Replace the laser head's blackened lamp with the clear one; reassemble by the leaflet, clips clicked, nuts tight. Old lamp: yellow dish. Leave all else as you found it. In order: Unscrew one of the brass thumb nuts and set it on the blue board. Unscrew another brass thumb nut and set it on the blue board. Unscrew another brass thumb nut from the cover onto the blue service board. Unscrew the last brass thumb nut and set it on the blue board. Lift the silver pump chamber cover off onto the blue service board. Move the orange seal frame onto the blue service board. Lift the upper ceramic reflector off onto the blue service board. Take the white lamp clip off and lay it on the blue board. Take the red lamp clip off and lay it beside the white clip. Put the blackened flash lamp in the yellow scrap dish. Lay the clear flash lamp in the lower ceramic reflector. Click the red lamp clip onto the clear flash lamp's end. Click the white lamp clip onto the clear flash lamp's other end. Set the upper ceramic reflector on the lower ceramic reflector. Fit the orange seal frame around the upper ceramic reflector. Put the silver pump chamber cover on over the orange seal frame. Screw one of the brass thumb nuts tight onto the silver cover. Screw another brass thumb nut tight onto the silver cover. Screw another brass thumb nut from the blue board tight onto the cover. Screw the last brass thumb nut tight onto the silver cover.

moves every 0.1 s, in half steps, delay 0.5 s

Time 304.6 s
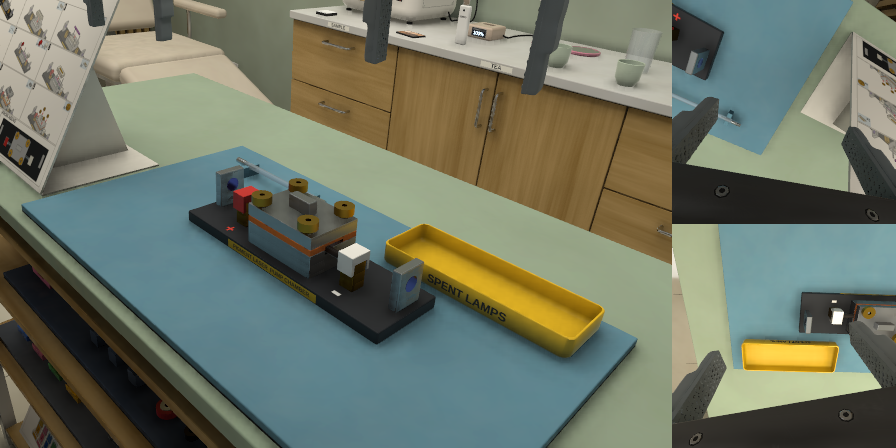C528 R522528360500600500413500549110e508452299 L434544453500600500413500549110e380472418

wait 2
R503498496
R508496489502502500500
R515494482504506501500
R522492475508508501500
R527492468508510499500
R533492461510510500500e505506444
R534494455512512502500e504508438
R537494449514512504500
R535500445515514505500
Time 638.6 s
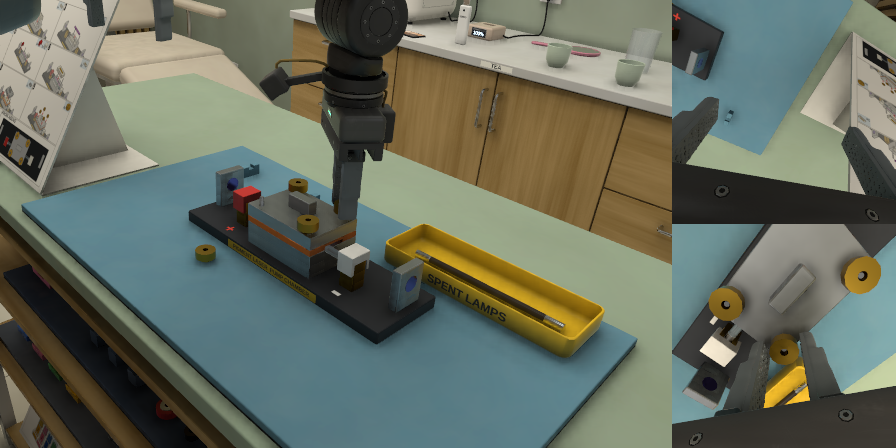C528 R507581406500600500481500598029e506485349 L434544453500600500413500549110e381473418

R500500500500594500500
R500500498500622500500
R500500500500630500500
R498500500500632500500
R498500500500634500500
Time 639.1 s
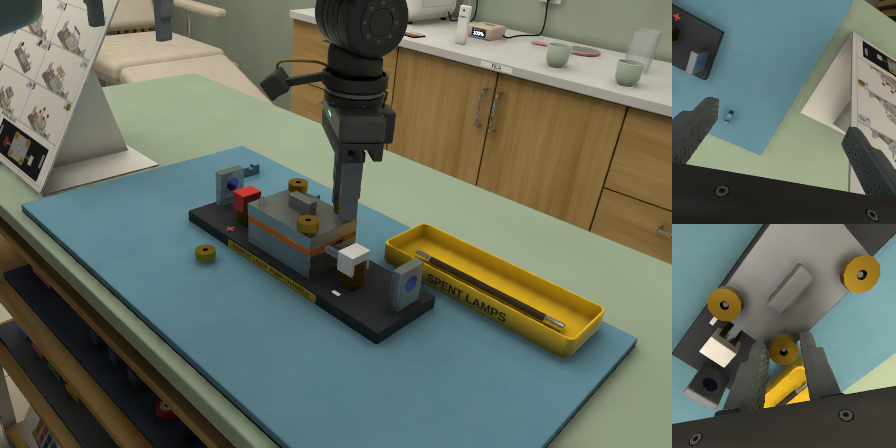C528 R507581407500600500487500599029e507486349 L434544453500600500413500549110e381473418

R500500500500632500500e507514497
R500500500500632500490
R500500500500632500500e500500500
R500500500500634500500
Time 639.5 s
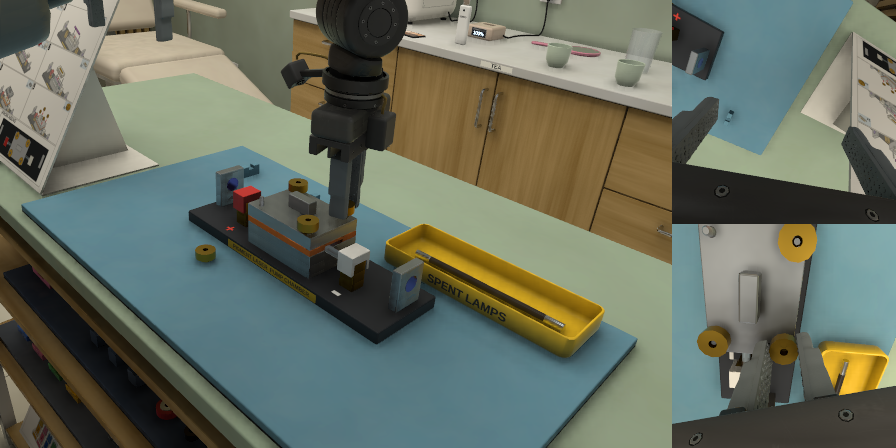C528 R507581407500600500552500585024e509490348 L435544453500600500413500549110e381473418

R500500500500632500500e498496502
R500500500500632500500e498494500
R500500500500634500500e495492503
R500500500500634500500
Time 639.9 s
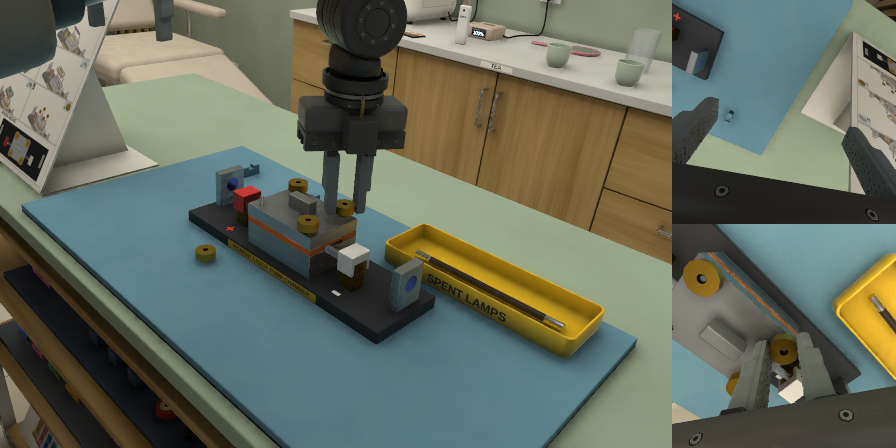C528 R507581407500600500599500513024e510494348 L434544453500600500413500549110e381473418

R500500500500634500500e500502500
R500500500500634500500e498496502
R500500500500634500500e498496502
R500500500500632500500e500498500
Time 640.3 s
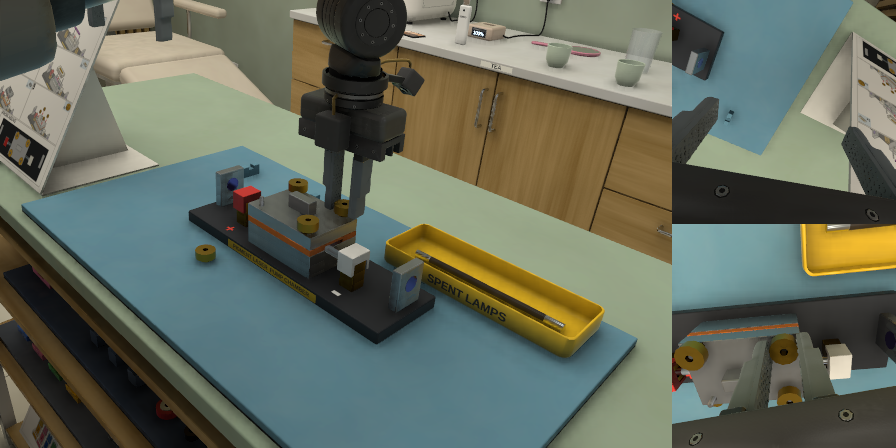C528 R507581407500600500573500431024e510494348 L434544453500600500413500549110e381473418

R500500500500634500500
R500500500500632500500e500498498
R500500500500634500500e500500500
R500500500500634500500e498494500
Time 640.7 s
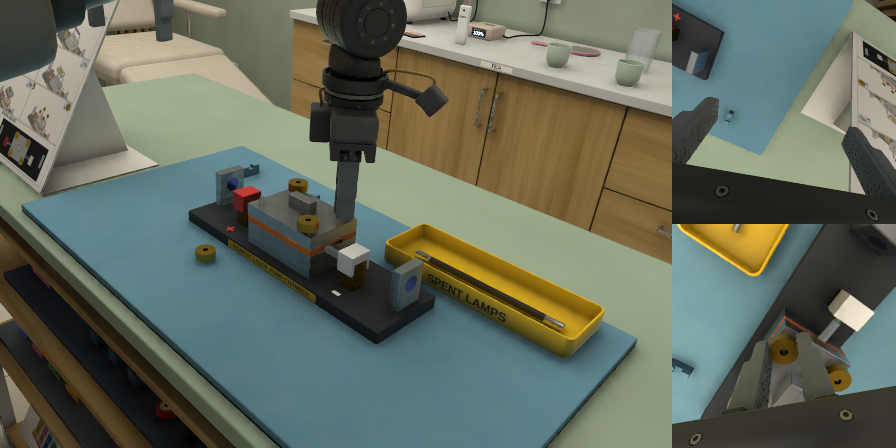C528 R507581407500600500492500400024e510494348 L435544453500600500413500549110e381473418

R500500500500632500500
R500500500500632500500e500500500
R500500500500634500500
R498500500500626500500e502508500
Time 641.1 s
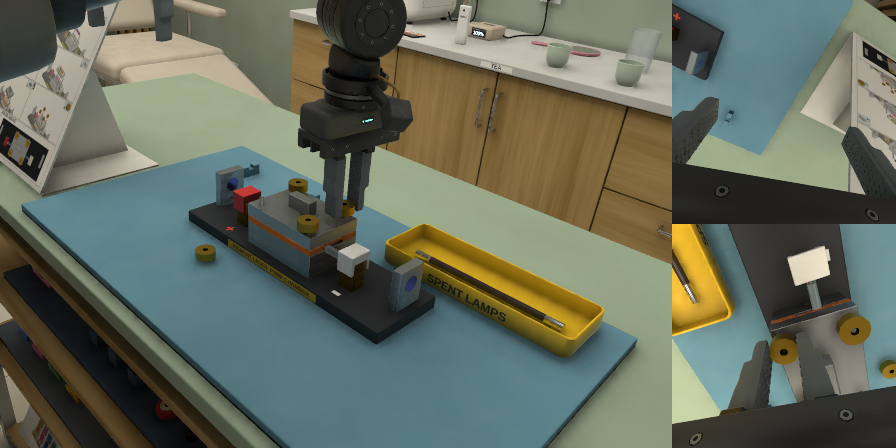C528 R507581407500600500412500453024e510494348 L435544453500600500413500549110e381473418

R498500500500584500500
hold
hold
R498500500500500500500
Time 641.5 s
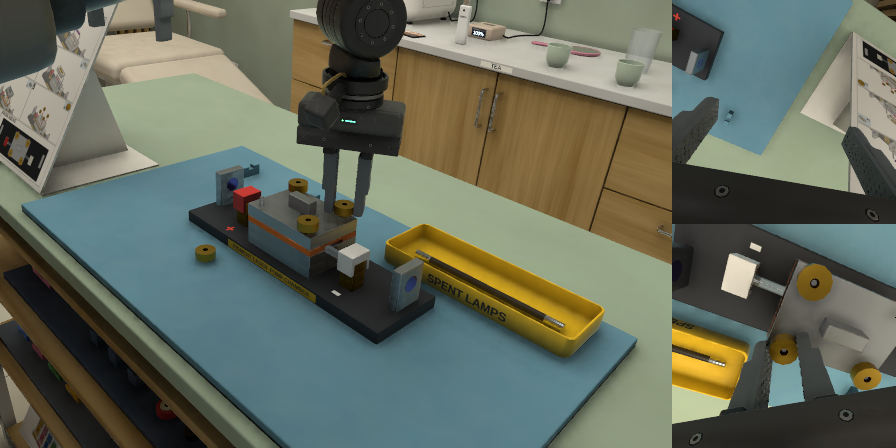C528 R507581407500600500408500539024e511494348 L435544453500600500413500549110e381473418

hold
R500500500500498500510
R500500500500496500506
R498500500500472500500
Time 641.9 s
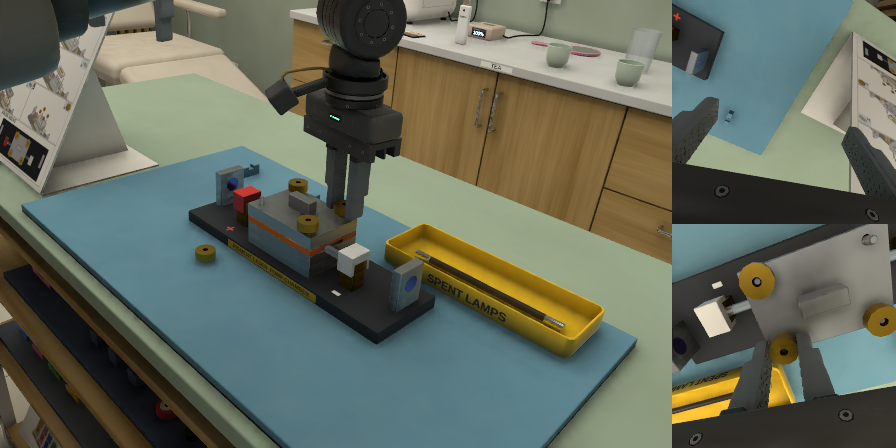C528 R507581407500600500436500577024e511496348 L435544453500600500413500549110e381473418

R498500500500428500500
R500498500500390500500
R500498500500370500500e489474502
R500498500500368500500
R500500500500368500500
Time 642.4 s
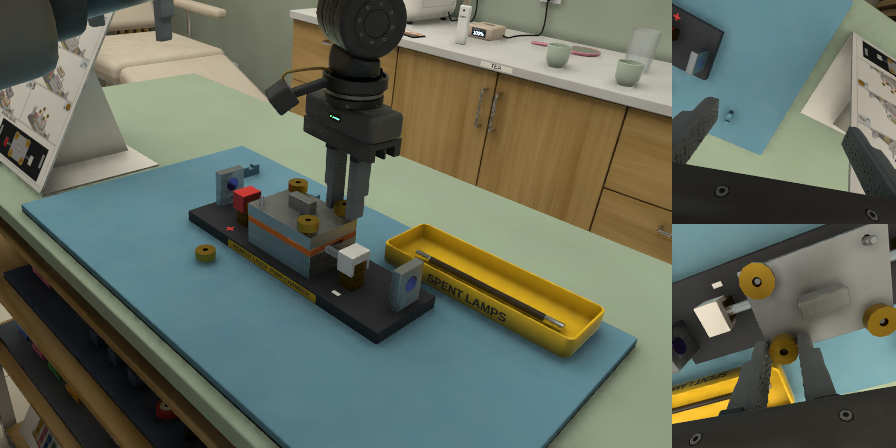C528 R507581407500600500435500576029e511496348 L434544453500600500413500549110e381473418

R500500500500368500500
R500500500500366500500e496490501
R500498500500366500500e500498500
R500498500500366500500e502504498
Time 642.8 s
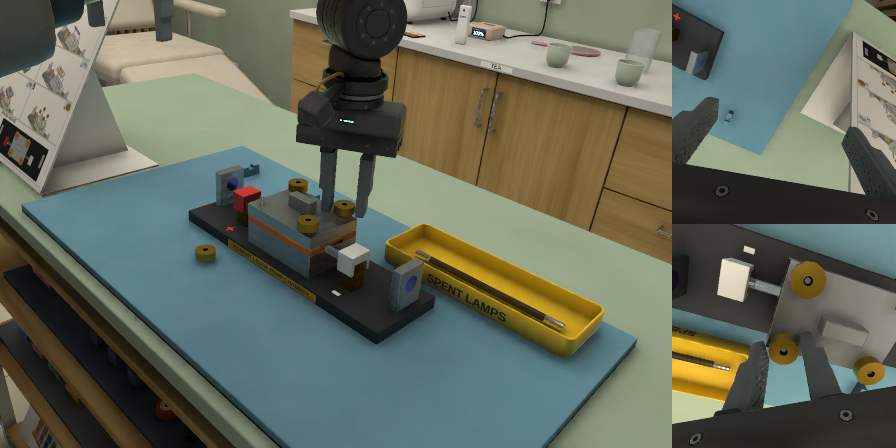C528 R507581407500600500401500514030e510493348 L435544453500600500413500549110e381473418

R500500498500368500500
R500500500500368500500e500500498
R500500500500368500500
R500500500500368500500e502502498
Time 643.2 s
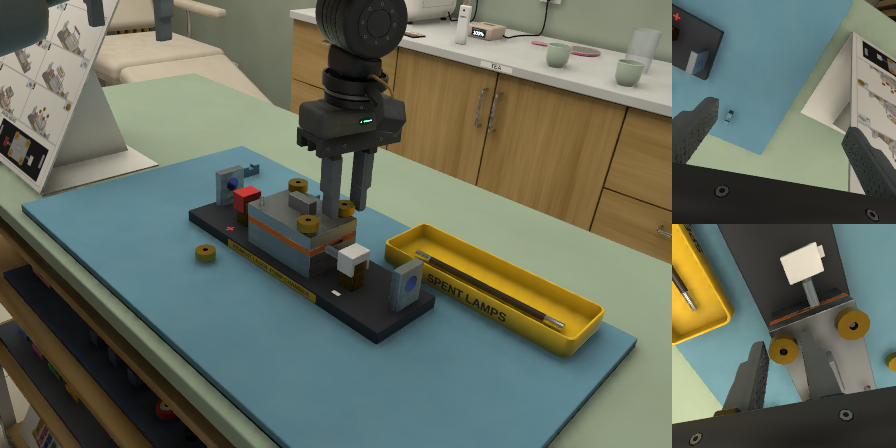C528 R507581407500600500427500432030e508489349 L434544453500600500413500549110e381473418

R500500500500368500500e502502498
R500500500502368500500
R500500500500366500500e500500498
R498498500500368500500e502504498
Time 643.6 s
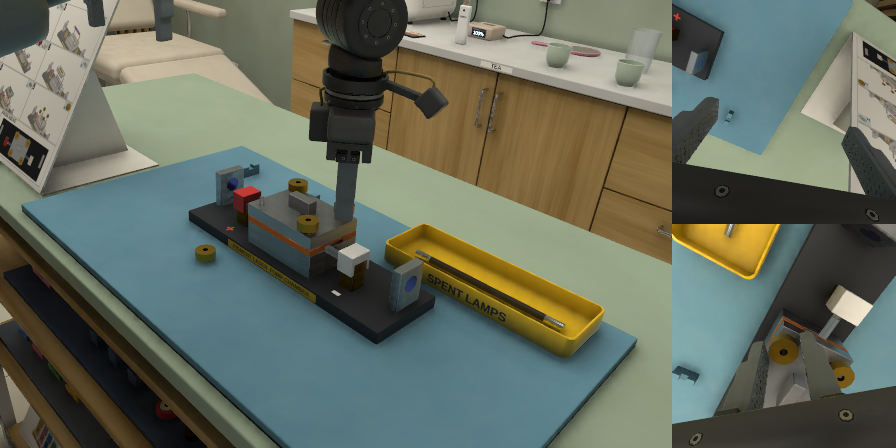C528 R507581407500600500507500400030e508489349 L434544453500600500413500549110e381473418

R498498500500368500500
R500500500500368500500e502502498
R500500500500366500500
R500500500500366500500e502504498
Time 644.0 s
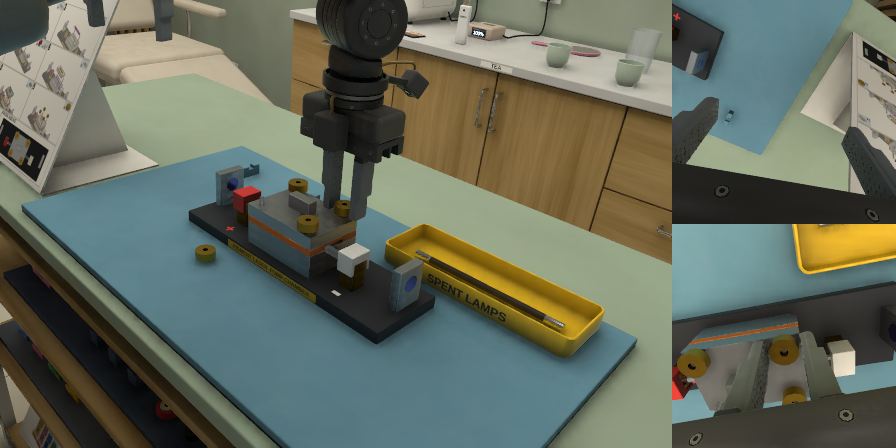C528 R507581406500600500581500442030e508489349 L435544453500600500413500549110e381473418

R500498498500366500500
R498500500500368500500e502502498
R500498500500368500500
R500500500500368500500
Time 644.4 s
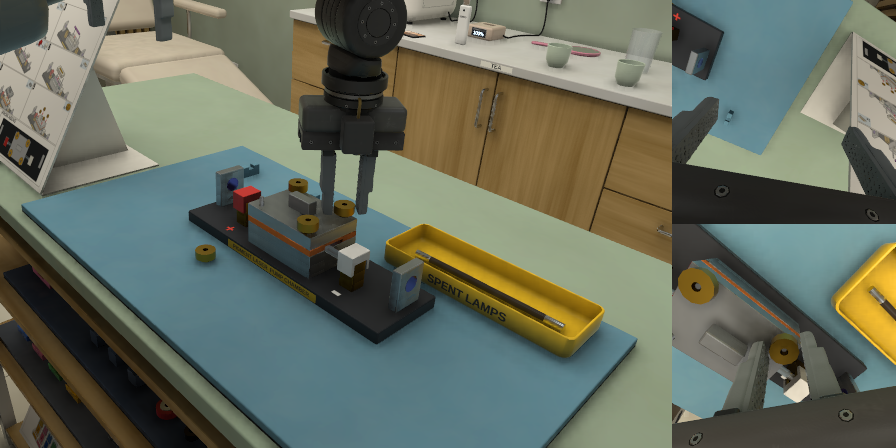C528 R507581407500600500596500527030e508489349 L434544453500600500413500549110e381473418

R500500500500394500500
R498500500500440500500
hold
hold
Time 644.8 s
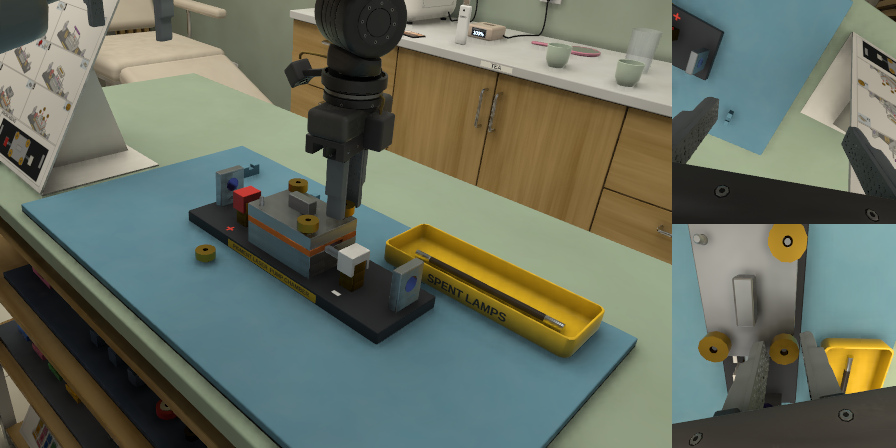C528 R507581407500600500540500592030e508489348 L434544453500600500413500549110e381473418

hold
R500500500500504500488
R500500500500512500500
R500500500500550500500
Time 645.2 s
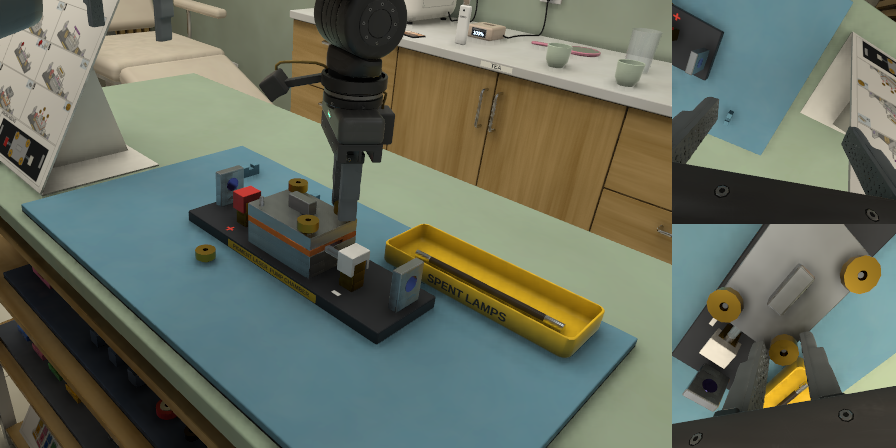C528 R507581407500600500481500598030e507486349 L434544453500600500413500549110e381473418

R500500500500594500500
R500500500500622500500
R500500500500632500500
R500500500500634500490
R500500500500634500500
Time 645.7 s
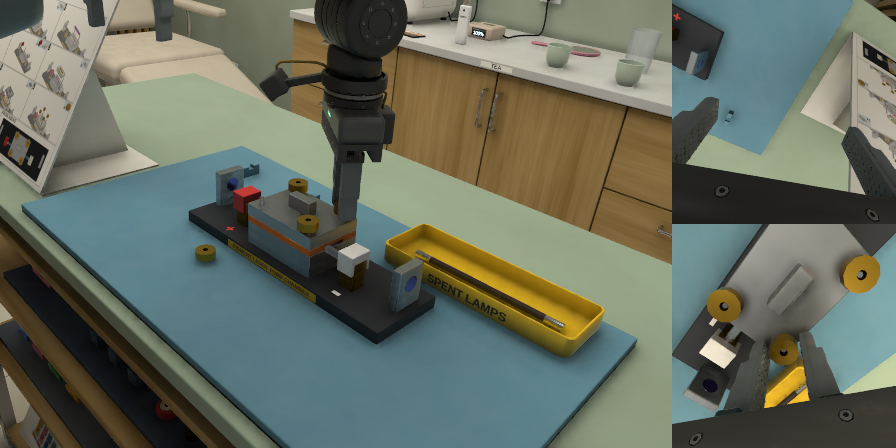C528 R507581407500600500487500599024e507487349 L434544453500600500413500549110e381473418

R500500500500632500500e504512499
R500500500500632500500
R500500500500632500500e498496500
R500500500500634500500e500498498
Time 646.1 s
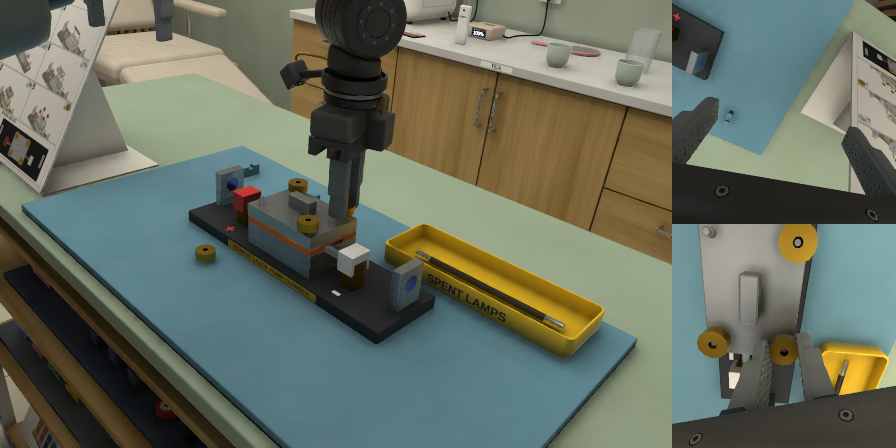C528 R507581407500600500562500578024e510492348 L435544453500600500413500549110e381473418

R498500500500632500500e498494500
R498500500500634500500e502502498
R498500500500634500500e500500500
R498500500500634500500e500500500
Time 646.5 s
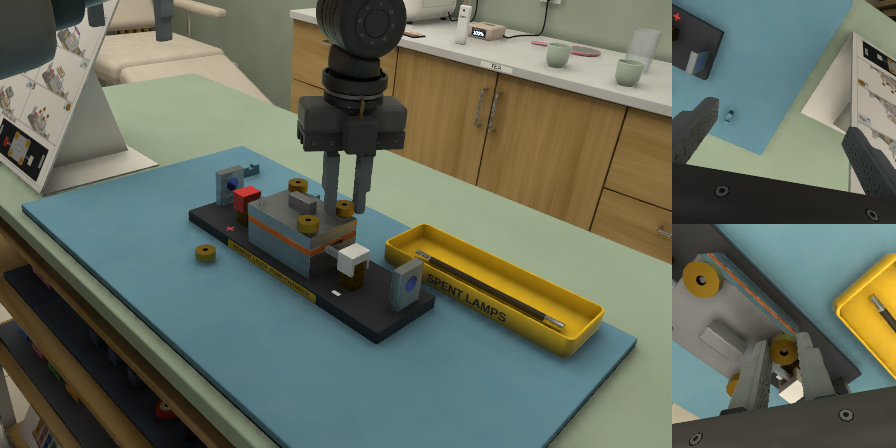C528 R507581407500600500599500513024e510494348 L434544453500600500413500549110e381473418

R498500500500632500500e500500500
R498500500500634500500e500500500
R498500500500632500500e500500500
R498500500500632500500e500498498
